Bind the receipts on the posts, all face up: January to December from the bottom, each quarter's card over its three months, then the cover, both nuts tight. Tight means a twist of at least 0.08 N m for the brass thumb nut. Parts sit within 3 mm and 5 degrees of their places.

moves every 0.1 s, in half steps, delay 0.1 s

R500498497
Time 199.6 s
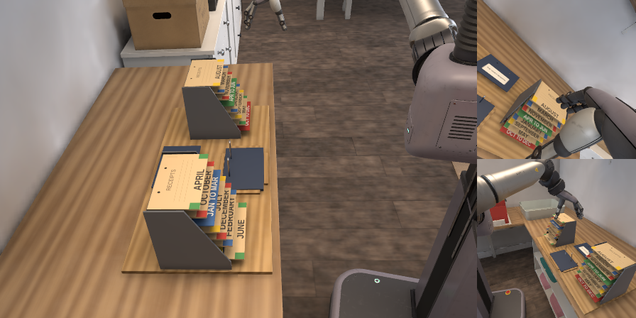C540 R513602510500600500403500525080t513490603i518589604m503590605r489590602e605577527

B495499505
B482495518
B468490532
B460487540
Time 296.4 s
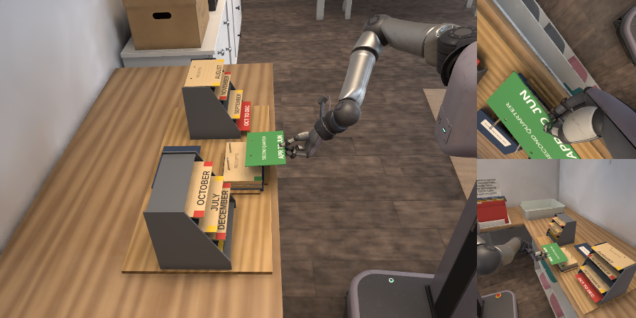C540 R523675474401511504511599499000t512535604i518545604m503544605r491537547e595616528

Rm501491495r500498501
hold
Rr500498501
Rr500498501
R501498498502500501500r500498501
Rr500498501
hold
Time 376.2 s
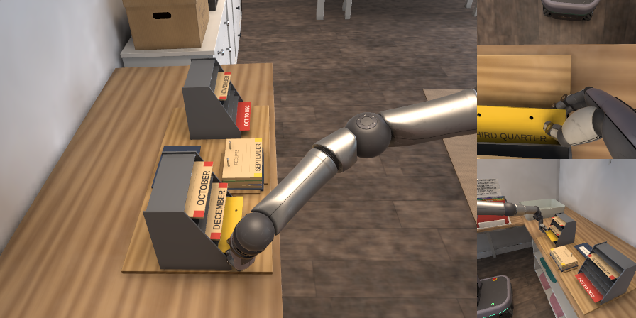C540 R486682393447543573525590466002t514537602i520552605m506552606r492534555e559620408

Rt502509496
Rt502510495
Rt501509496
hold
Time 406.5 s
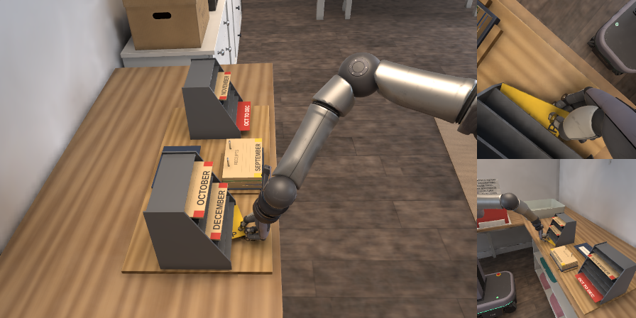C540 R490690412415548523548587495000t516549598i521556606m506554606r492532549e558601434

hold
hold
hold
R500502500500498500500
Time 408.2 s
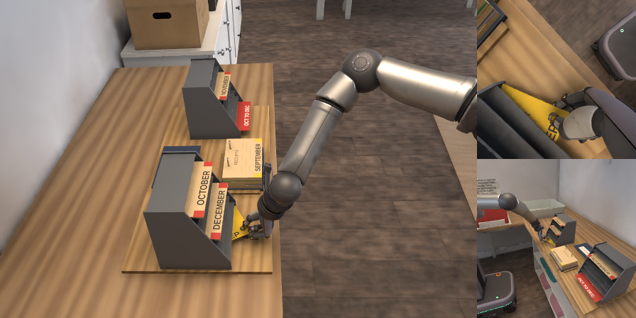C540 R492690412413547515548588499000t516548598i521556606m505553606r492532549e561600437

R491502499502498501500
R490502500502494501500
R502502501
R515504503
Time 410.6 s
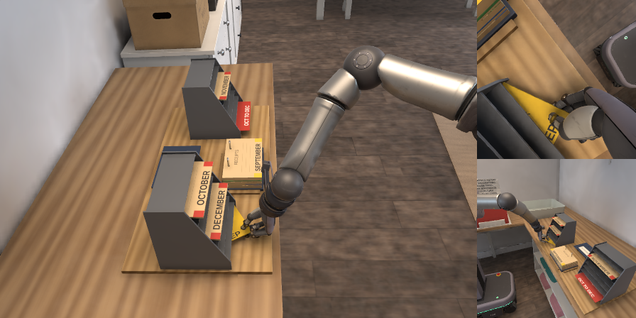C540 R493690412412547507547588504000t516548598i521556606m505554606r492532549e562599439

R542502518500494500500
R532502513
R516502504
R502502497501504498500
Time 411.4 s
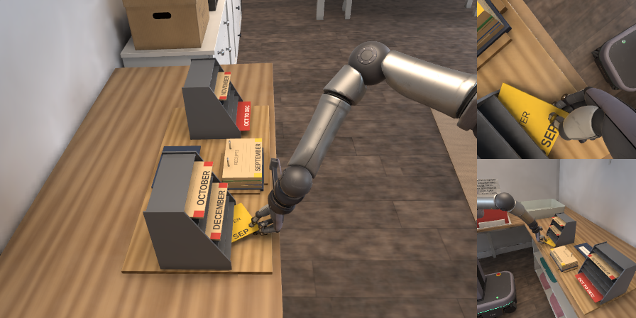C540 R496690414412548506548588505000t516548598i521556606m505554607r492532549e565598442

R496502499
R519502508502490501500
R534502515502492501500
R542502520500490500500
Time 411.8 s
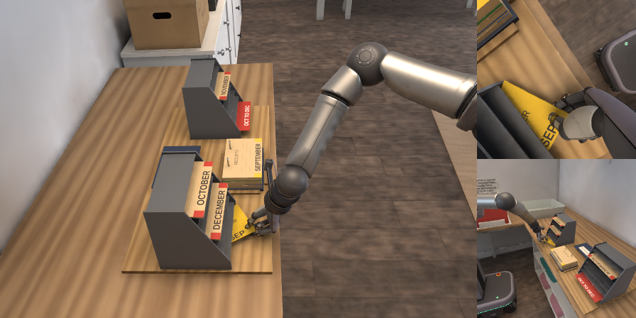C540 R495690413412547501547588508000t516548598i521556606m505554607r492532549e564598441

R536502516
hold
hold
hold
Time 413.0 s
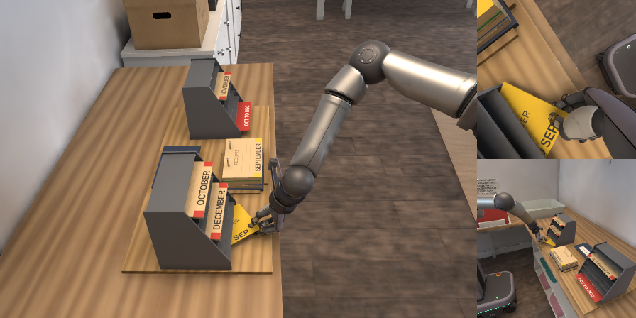C540 R497690413411546500546588510000t516549598i521556606m505554607r492532549e565598443

R519502508499490502500
R532502518499488502500
R541502525500486500500
R545502527502484501500
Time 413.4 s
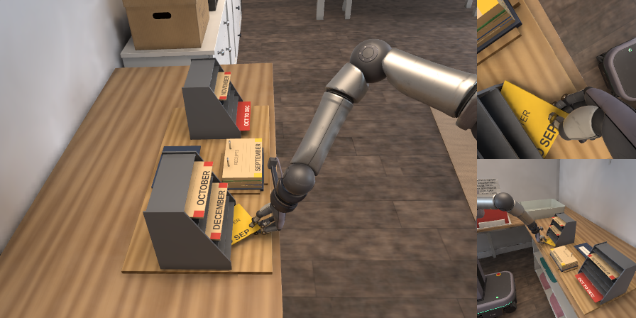C540 R498690414411546495545588512000t516548598i521556606m505553607r492532549e567598444

R543502526500486500500
hold
R513502507500498500500
R495502494
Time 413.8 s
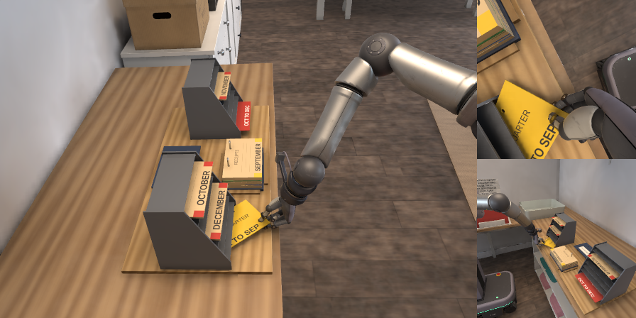C540 R504690418412546489544589515000t516548598i521556606m505553607r492532549e572597449

R483502486
R480502483
R483502486500496500500
R500502497500492500500
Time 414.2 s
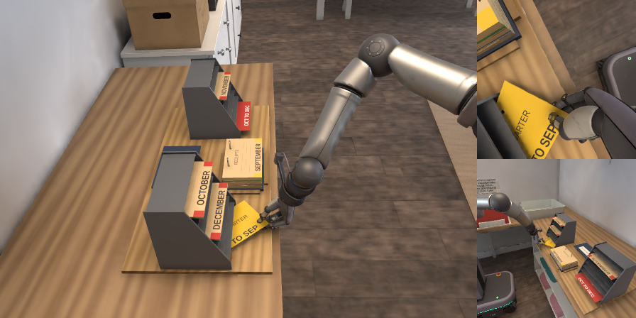C540 R502690417412546490544588515000t516548598i521556606m505554607r492532549e571597448

R515502511500486500500
R525502520500484500500
R530502527500484500500
hold
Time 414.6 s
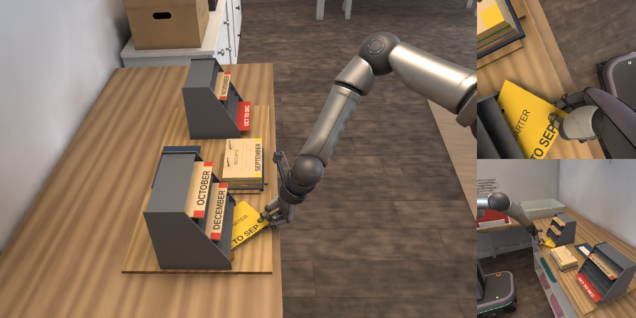C540 R504690418413546484543588518000t516548598i521556606m505553607r492532549e572596449

R511502508502498501500
R498502496
R493502490
R488502489500498500500
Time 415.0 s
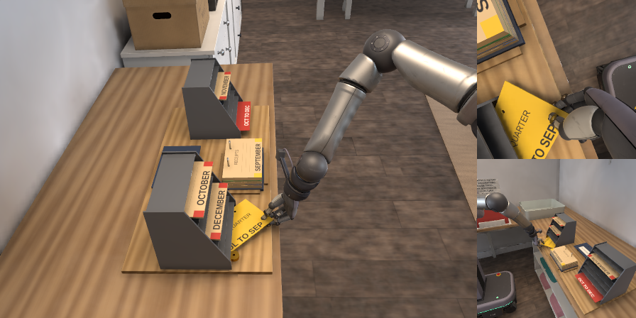C540 R506690420413546483543588519000t516548598i521556606m505553607r492532549e574596451

R487502491500494500500
R497502500500488500500
R509502511499484502500
R516502519499482502500
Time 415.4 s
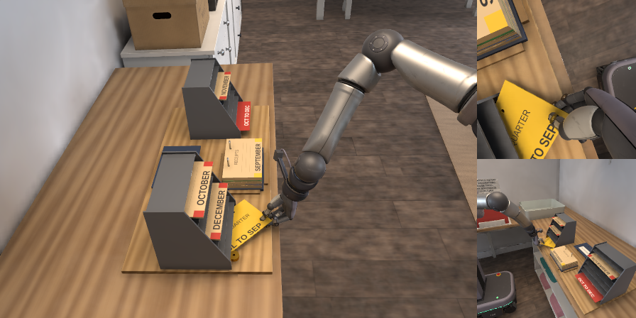C540 R505690419414546480542588521000t516548598i521556606m505554607r492532549e573595449

R519502521499482502500
R517502517500480500500
R512502511500478500500
R507502507501482498500
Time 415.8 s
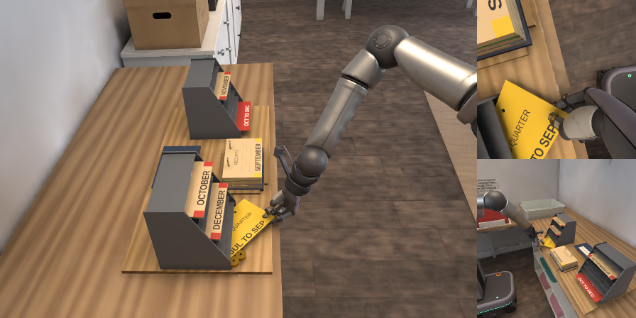C540 R507690421416545471539589524000t516548598i521556606m505553607r492532549e576594451

hold
hold
R502502501502498501500
hold
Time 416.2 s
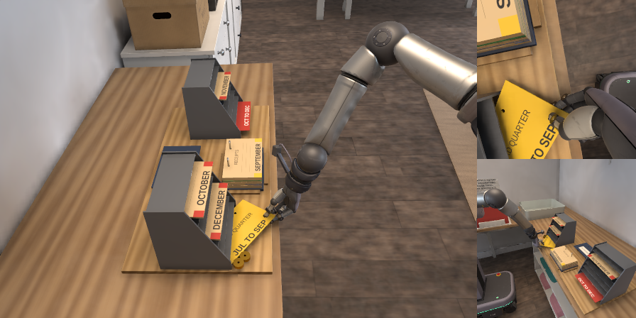C540 R507690422418546466538588527000t516548598i521556606m505553607r492532549e575591450

hold
hold
R502502501
Re510512510
Re524528522
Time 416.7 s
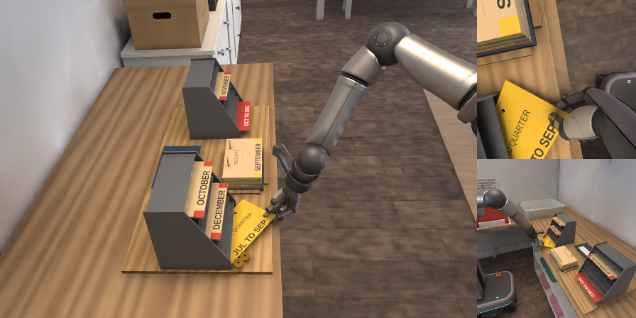C540 R507690422418545465538589527000t516548598i521556606m505553607r492532549e576592451

R503502500e538544532
Re548554537
Re549562535
Re545562530
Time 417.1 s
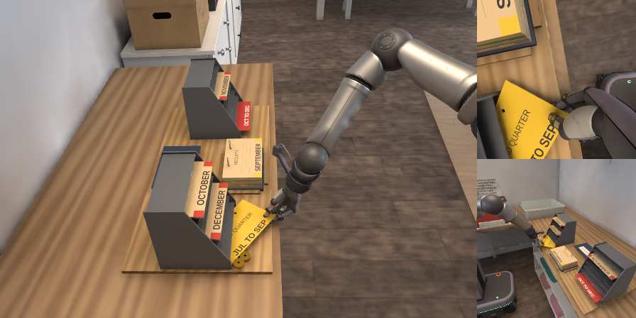C540 R507690422418545466538589527000t516548598i521556606m505553607r492532549e580597454

hold
hold
hold
hold
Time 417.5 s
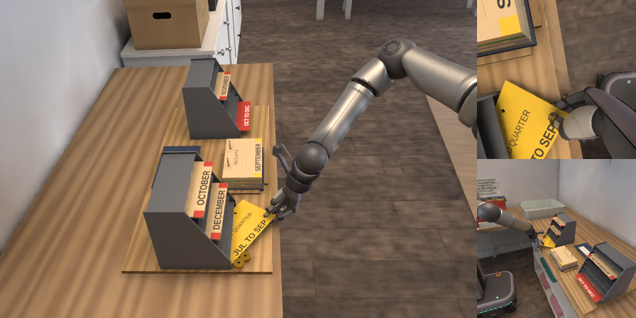C540 R507690422418545466538589527000t516548598i521556606m505553607r492532549e585604458

R502502501
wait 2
R505502506502500501500
R513502512505500504500
R526502526
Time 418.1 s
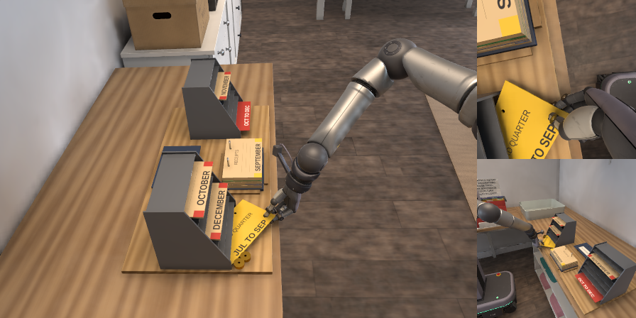C540 R507690422418545465537589527000t516548598i521556606m505553607r492532549e586605458

R539502538
R560502546
R580498543
R603496528500498500500
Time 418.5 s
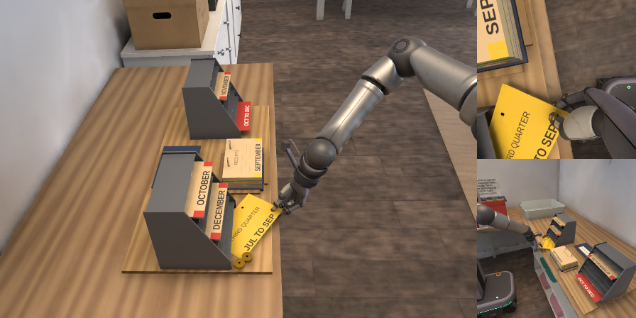C540 R514691428417545466536589529000t516549598i521556606m505554607r492532549e592605461

R615492511499496502500
R597476496496486505500
R564458487496476509500
R516446482496464509500m500492497
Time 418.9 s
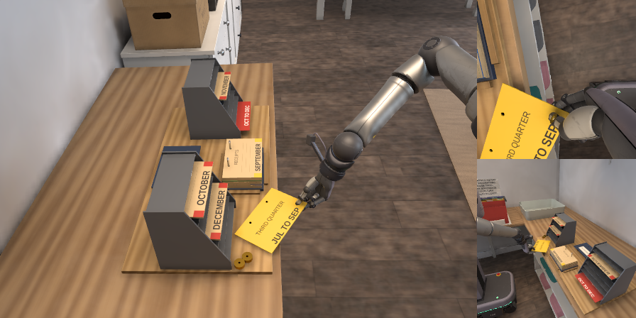C540 R530689431418544463534589529000t516549598i521556606m505555607r492532549e611607465

R479446478495458506500
R453452476496454505500
R442460475498452503500
R437466474499452502500
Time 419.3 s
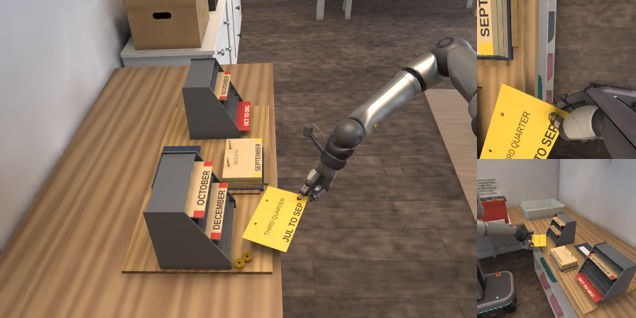C540 R528681427427540445524591534000t516549598i521556606m505555607r492532549e618608465

R437468472499454502500
R439470471499456502500
R444472472499460502500
R453476476502468501500
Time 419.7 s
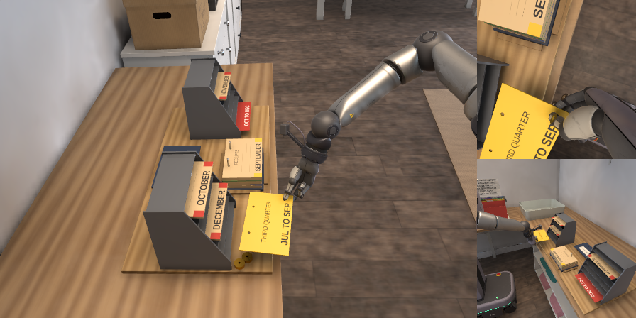C540 R519676422443539428515591538000t516549598i521556606m505555607r492532549e606604464

R464482481502476501500
R478488486500484500500
hold
hold
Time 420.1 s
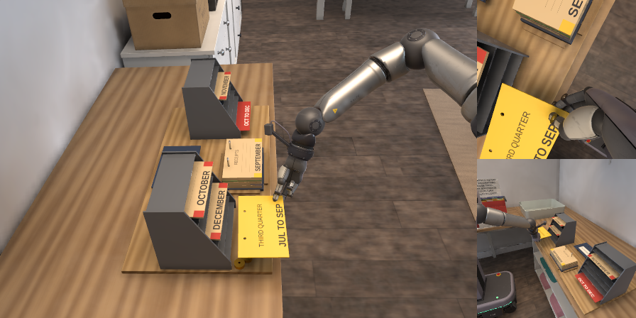C540 R514673419453539421509591540000t516549598i521556606m505555607r492532549e598601463

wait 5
R501500496
hold
hold
hold
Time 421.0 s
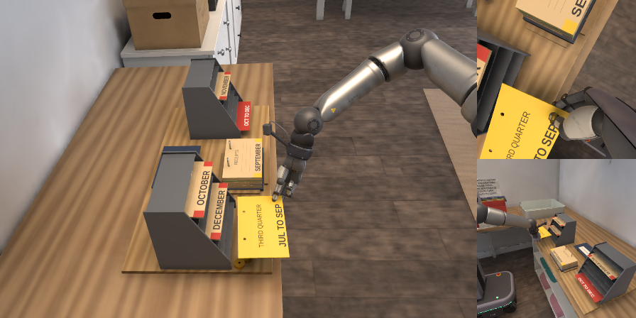C540 R514673419453539421509591540000t516549598i521556606m505555607r492532549e597601462

R501498498
hold
B500499500
B500494500
B501483500
B502470500
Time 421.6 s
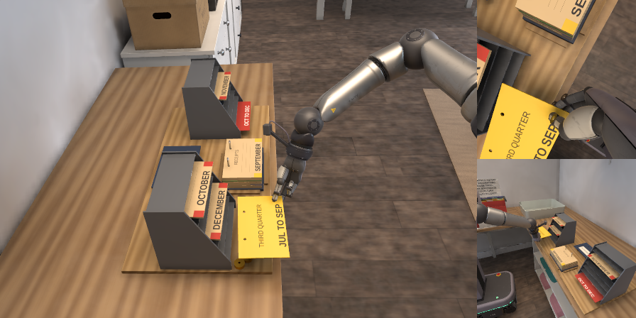C540 R514673419453539421509591540000t516549598i521556606m505555607r492532549e597601463

B503458500
B503448500
B503440500
B503435500
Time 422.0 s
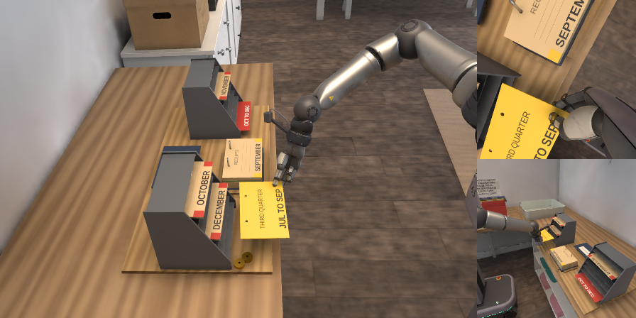C540 R515673435453539421509591540000t516549598i521556606m505555607r492532549e599601479

B504432500
B504432500
B504435500
B503440500
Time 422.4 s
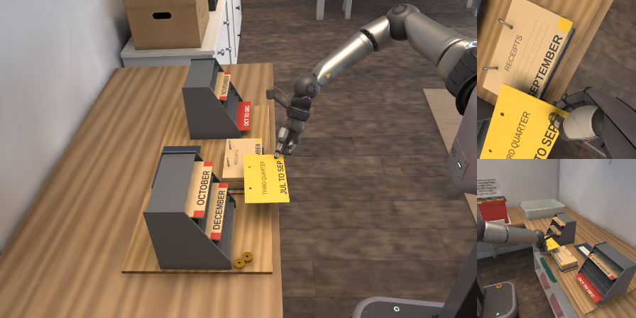C540 R518673463453539421509591539000t516549598i521556606m505555607r492532549e601601507

B503447500
B503457500
B502468500
B501480500
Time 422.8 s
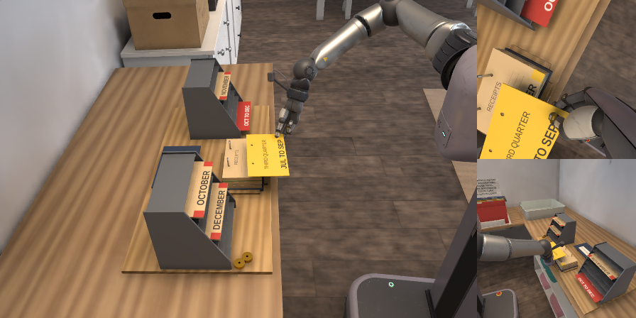C540 R520673486453539421509592539000t516549598i521556606m505555607r492532549e603601529

hold
hold
hold
hold
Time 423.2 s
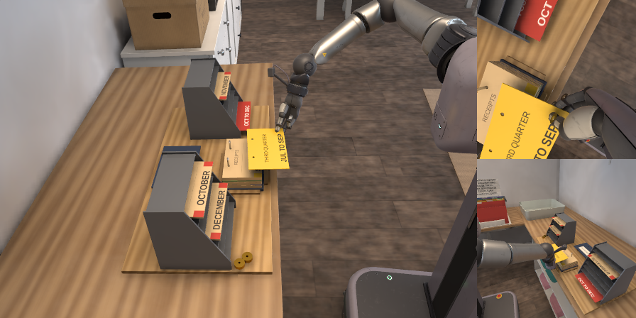C540 R520673491453539421509591540000t516549598i521556606m505555607r492532549e604601534

hold
hold
hold
hold
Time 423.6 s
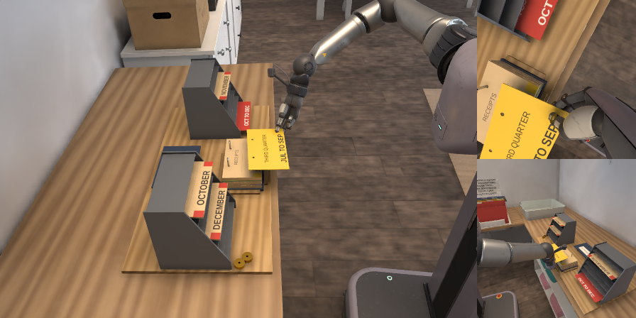C540 R520673491453539421509591539000t516549598i521556606m505555607r492532549e604601534

R477490501497506490500
R455482504493510483500
R432484505492510484500
R426492503
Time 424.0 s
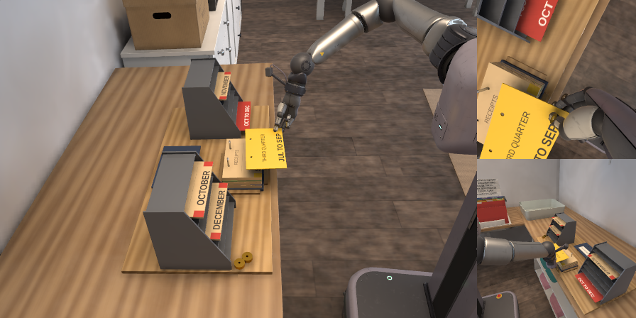C540 R519673491453539421511591539000t516549598i521556606m505555607r492532549e601601533

R432500502498504496500
R443504501
R458504500
R474506498
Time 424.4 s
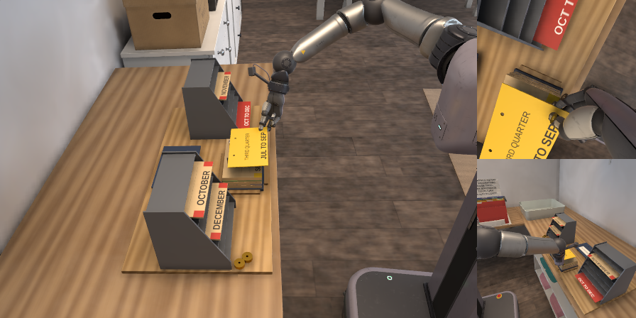C540 R506672492453540422519592536000t516549598i521556606m505555607r492532549e591601529

R486508499
R496508499
R498510499
R501510498
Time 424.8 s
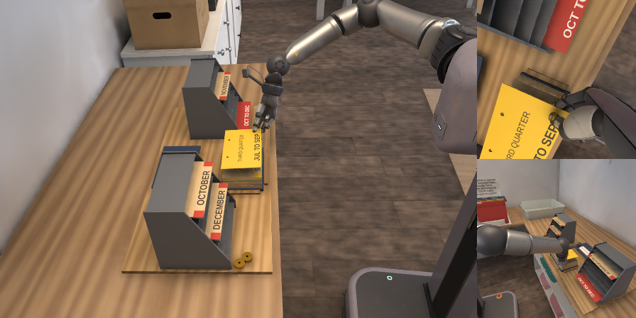C540 R503673492452540422519592536000t516549598i521556606m505555607r492532549e587602527

hold
hold
hold
hold
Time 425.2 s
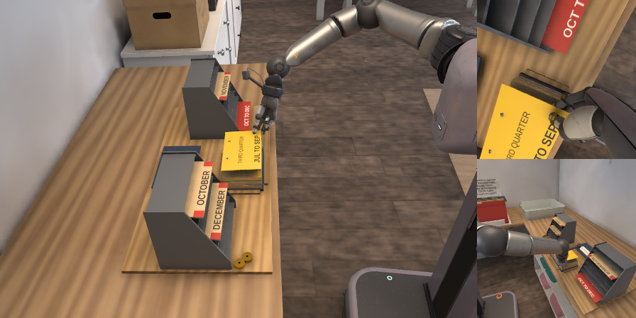C540 R503674492452540422519592535000t516549598i521556606m505555607r492532549e587602527

R500502497500500490500
R497504498500500480500
R494508498498500472500
R494508498498500472500
R495506496498500479500
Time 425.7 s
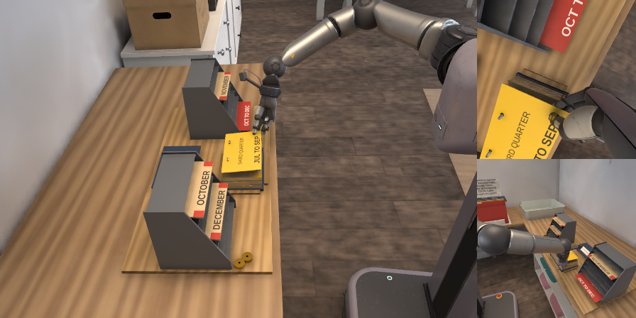C540 R502675492456544422526590535000t516549598i521556606m505555607r492532549e584602525

hold
R500498497
R501498498501500498500
hold
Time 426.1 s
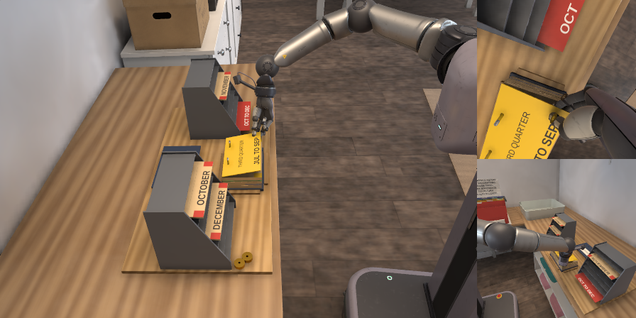C540 R502676492460547421534587535000t516549598i521556606m505555607r492532549e580603523

hold
Rt496481507i500499500m500499500
Rt497479507i500499500m500499500
Rt497475507i500500499m500500499
